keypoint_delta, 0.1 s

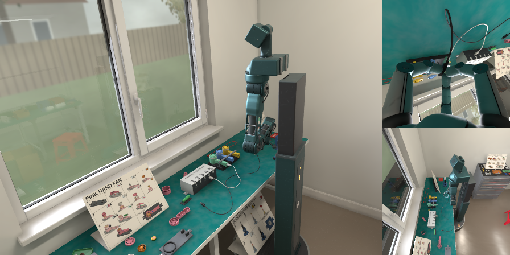R 341 894 1708, -66 75 -2, -65 -58 -49, 5, tips 0 -17 137, 7 4 134, -7 4 134. Base. Camera 1803, -4 37 93, 100 10 0

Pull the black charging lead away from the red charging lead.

R505521514537522492538532501t500514490i493496494m505496496 B500500500
